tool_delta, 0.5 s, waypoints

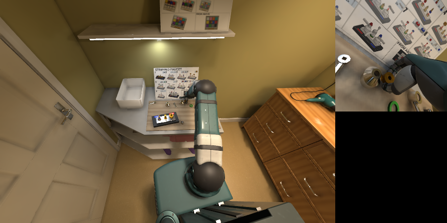R 184 798 765, 0 100 0, 8 0 100, 29, tips 16 25 124, 23 70 125, 7 69 125. Base. Head -12 52. Camera 821, 0 78 62, 100 0 0

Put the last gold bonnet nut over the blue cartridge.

R540475439500500493485t500509498i500497500m499494498
